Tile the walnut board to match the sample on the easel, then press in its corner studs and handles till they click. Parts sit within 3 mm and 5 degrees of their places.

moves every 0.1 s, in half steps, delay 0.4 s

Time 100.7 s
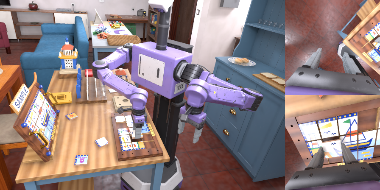C528 R504667456500600500477500597055e448604517 L558633414500600500431500573067e631602448

R499520499
R499528499
R499526499
R500518500
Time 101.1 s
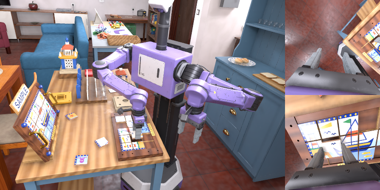C528 R504668456500600500477500597055e448604517 L558633414500600500431500573067e631602448

hold
hold
hold
R500502500500500500512
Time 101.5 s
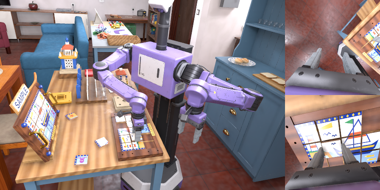C528 R504672455500600500477500597055e448606517 L558633414500600500431500573067e631602448

hold
hold
hold
hold
hold
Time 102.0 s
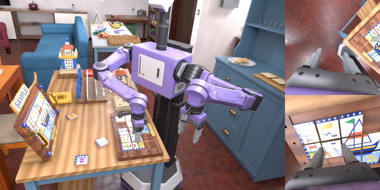C528 R504673455500600500477500597067e448607517 L558633414500600500431500573067e631602448

R500486500e497498500
R494472500500498500500e493490502
R472464495500492500500e483490509
R440470490500486500500
R405482483500478500500
R384490479500472500500e458506532
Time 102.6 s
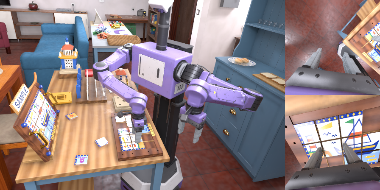C528 R504672455500600500477500597067e448607517 L558633414500600500431500573067e631602448

R371498478500466500500e459514533
R370504476500464500500e465520533
R378510479500466500500e474520527
R391514480500468500500
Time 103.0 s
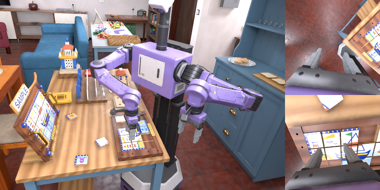C528 R493667453500600500468500595067e444605520 L558633414500600500431500573067e631602448

R415520484500474500500
R438524490500478500500
R465518493
hold
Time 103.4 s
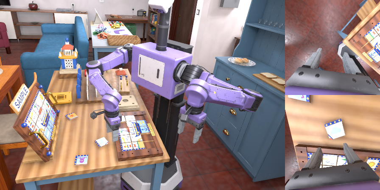C528 R470668449500600500449500586067e437608525 L558633414500600500431500573067e630603448

hold
hold
hold
hold
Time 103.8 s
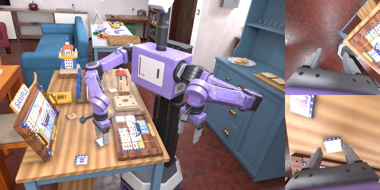C528 R460671447501600500439500579067e436610527 L558633414500600500431500573067e630603448

R500512500
R499522501
R500530503
R499530501499500501500e504520501
R499520501
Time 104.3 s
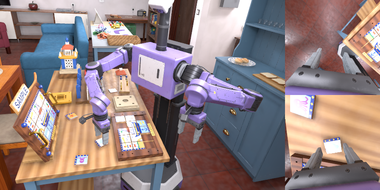C528 R460671447501600500439500579067e436610527 L558633414500600500431500573067e630603448

R500510500
hold
hold
R500500500500500500460
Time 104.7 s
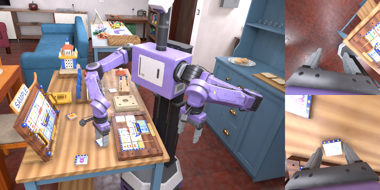C528 R460676447500600500439500579067e437612527 L558633414500600500431500573067e630603448

R500500500500500500460
R500500500500500500460
R500500500500500500490
R500498500500500500490
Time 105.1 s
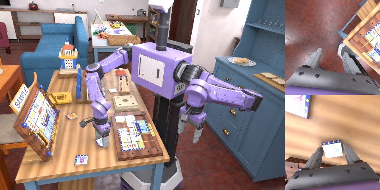C528 R460677447500600500439500579067e437614528 L558633414500600500431500573067e630603448

R500484500500500500490
R501468504
R513450521500508500500
R529440545500518500500e468470525
R551444577500532500500e457468539
R567458604501540499500e451468550
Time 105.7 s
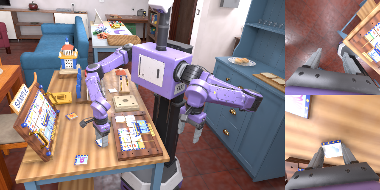C528 R460676447500600500439500579055e437613528 L558633414500600500431500573067e630603448

R578476620501542499500e455466549
R581490626504542499500e464470543
R574504613504536499500e474484536
R559514594504530499500e482496527
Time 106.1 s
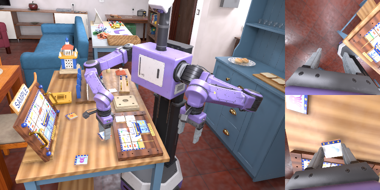C528 R464667453500600499446501584055e432608531 L558633414500600501431500573067e630603448

R538520559501518499500e492502514
R519522529e497506506
R506516508
hold
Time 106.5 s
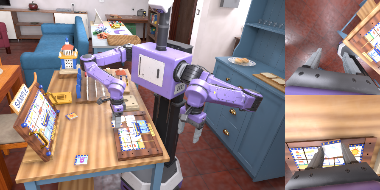C528 R477664474500600499469501595055e425603539 L558633414500600500431500573067e630603448

hold
hold
R500510500500502500500
R501518499
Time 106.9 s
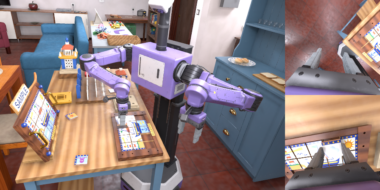C528 R482668482500600500476500597055e424604541 L558633414500600500431500573067e630603448

R501526499
R501526499
R500518500499500501500
hold
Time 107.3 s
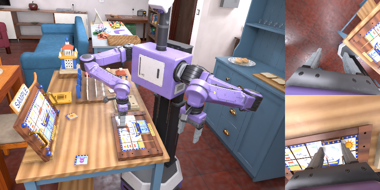C528 R482669482500600500477500597055e424604541 L558633414500600500431500573067e630603448

hold
hold
R501502501500500500512
hold
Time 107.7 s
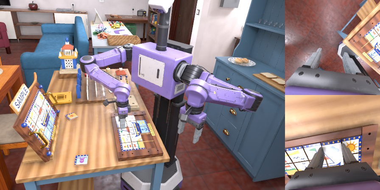C528 R482673481500600500477500597055e424606541 L558633414500600500431500573067e630603448

hold
hold
hold
hold
R500486500e499498501
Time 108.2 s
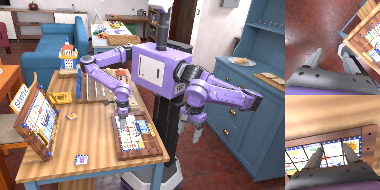C528 R482673481499600500477500597067e424606541 L558633414500600500431500573067e630603448

R494472503500502500500e496488504
R465466508499512504500e485478521
R430472515499524510500e475468537
R391482523499536516500e467468557
R369488529500546517500e464472571
R353492533500552520500e470472571
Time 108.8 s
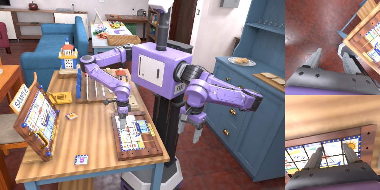C528 R482671481499600500477500597067e424606541 L558633414500600500431500573067e630603448

R351496536503556523500e476474565
R352500538505558524500e481474557
R352500538507558524500e487478548
R352502538509558522500e491482538
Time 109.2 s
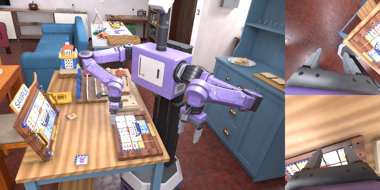C528 R466667485492600500496500600067e419601550 L558633414500600500431500573067e630603448

R353504539510558521500e495486528
R363508537512556520500e496492518
R377510534512550520500
R401516527512542517500
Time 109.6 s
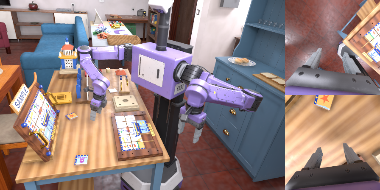C528 R440666491480598507530500595067e415596561 L558633414500600500431500573067e630603448

R427518521510534513500
R458514512
R480508506503510503500
R496502501
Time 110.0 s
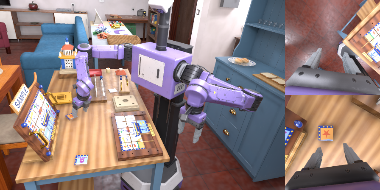C528 R416668497473594521560499580067e414595565 L558633414500600500431500573067e630603448

hold
hold
hold
R500510497499498501500
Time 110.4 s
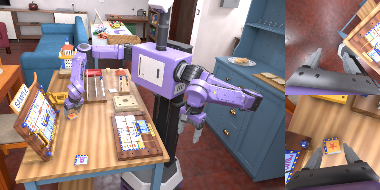C528 R406670500472591530572499569067e414594563 L558633414500600500431500573067e630603448

R499522496
R499530496
R499530499
R500522500e501518496
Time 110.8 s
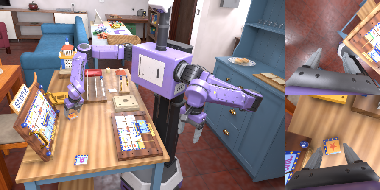C528 R406670500472591530572500569067e414594563 L558633414500600500431500573067e630603448

hold
hold
hold
hold
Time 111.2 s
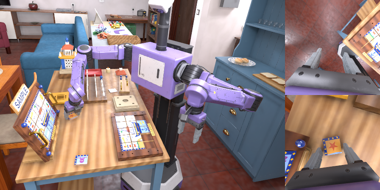C528 R406675499471591529572500570067e414596562 L558633414500600500431500573067e630603448

R500500500500500500460
R500500500500500500460
R500500500500500500460
R500500500500500500490
R500490500500500500490
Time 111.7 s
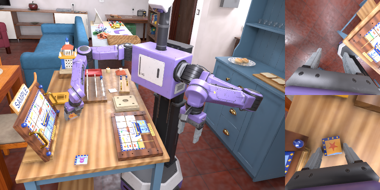C528 R406676499471591529572500570067e414598562 L558633414500600500431500573067e631602448

R500476500500500500490
R506458497500488500500
R514444491500470500500
R532436478500446500500e497478514
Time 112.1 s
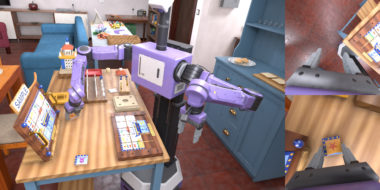C528 R406676499471591529572500570055e415598562 L558633414500600500431500573067e631602448

R555434464500424500500e499482510
R574440452500408500500e500490503
R587448445501400501500e500500497
R592456442500396500500e500506497
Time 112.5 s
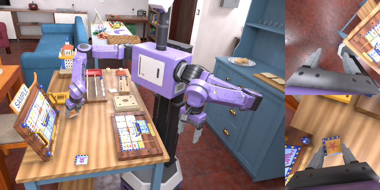C528 R407670499470591527567500574055e414595564 L558633414500600500431500573067e631602448

R598464442500394500500e503512489
R601470442500392500500e501516490
R604472439500392500500e504520487
R607474439500392500500e505522480
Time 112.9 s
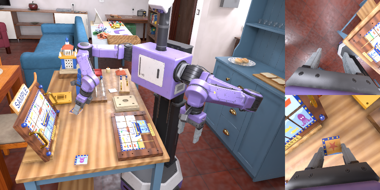C528 R420658490459591506514500599055e414592565 L558633414500600500431500573067e630603448

R608478440500394500500e507522476
R609480442500392500500e507528476
R611484443499392499500e511528469
R612486445500392497500e514530463
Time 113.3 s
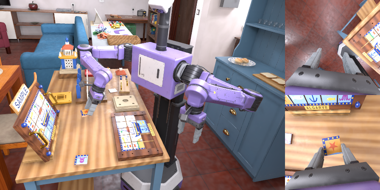C528 R438653480464591480450500587055e414595563 L558633414500600500431500573067e630603448

R614488446499392499500e519532454
R611490449499396499500e521534453
R604494453499400499500e526532447
R590498462500412497500e528528449
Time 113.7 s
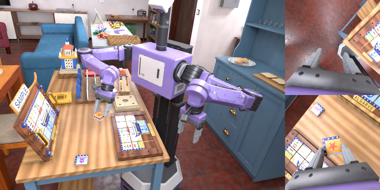C528 R457649470484591463408499538055e416599558 L558633414500600500431500573067e630603448

R570502471501428499500e525526457
R546506481500450500500
R524504490499472499500
hold
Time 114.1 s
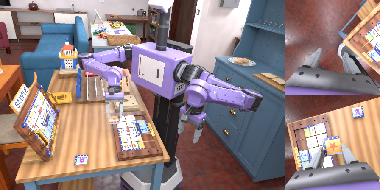C528 R476648461509591460403499477055e419604550 L558633414500600500431500573067e630603448

hold
hold
hold
B500500498
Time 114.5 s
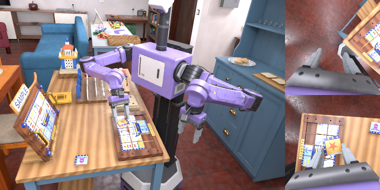C528 R484648458520591465414500450055e423608544 L558633414500600500431500573067e630603448

B500500493
B500500486
B500500477
B500500469
L497500500 B499500461
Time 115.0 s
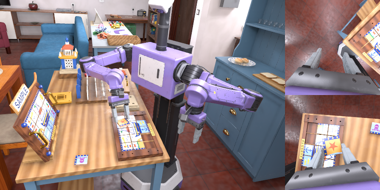C528 R484648458521591465414500449055e423608544 L558633414500600500431500573067e630603448

R499500501 B499500455
B500500448
L499498501 B500500442
R497500503500502500500 B500500437
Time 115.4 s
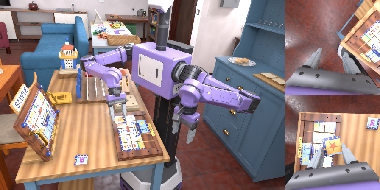C528 R480648460519591464411500454055e423608551 L552633414500600500435500576067e624603443

B499500431
B499500426
L499500501 B499500422
B499500419
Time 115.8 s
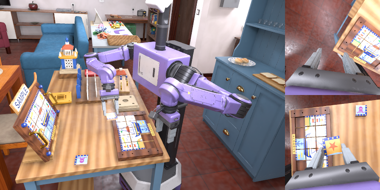C528 R467648471513591461405500468055e424608568 L530633414500600500448500585067e608603432

B499500417
B499500414
L501498501 B499500413
B499500412
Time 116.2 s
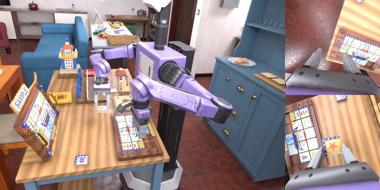C528 R452648489504591459401500490055e431608592 L502633419500600500467500594067e582602420

B499500413
B499499413
B499499415
B499499417
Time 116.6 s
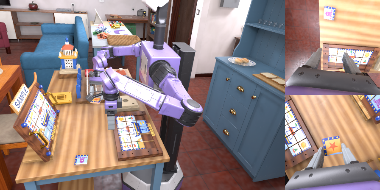C528 R440648513494591460401500514055e445608618 L471633433501600500491500600067e549602414

B499499421
B499499425
B499499429
B499499434
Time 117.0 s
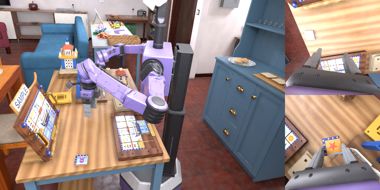C528 R435648539484591462408500539055e466608640 L444633454501600500516500599067e515602417

B499499440
B499499446
L501500499 B499499453
B499499459
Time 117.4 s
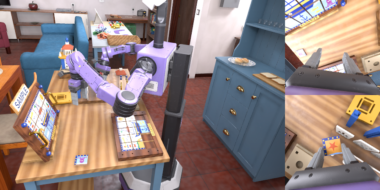C528 R435648563476591467418500558055e488608655 L426633478501600500537500593067e487602426

R499498499 B500499467
B500499474
R499500499 L501500499 B499499483
R500500497500498500500 L501500496 B499499491
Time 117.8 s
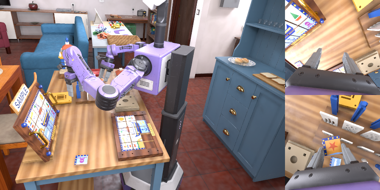C528 R439648580471591471429500570055e505608662 L416633497501600500552500586067e468602436

B497499496
B490499499
B478499499
L504498496501500501500 B465499494
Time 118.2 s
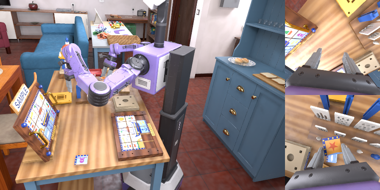C528 R441648588469591473435500576055e514608664 L413633508501600500558500581067e460602442

L507496496 B454500488
B445501487
B438501488
B434502490
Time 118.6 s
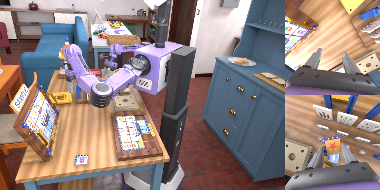C528 R443649585470591472433500574055e516608661 L415634505501600499558500582067e465603439

B433502492
B433502493
B436502496
B442503496
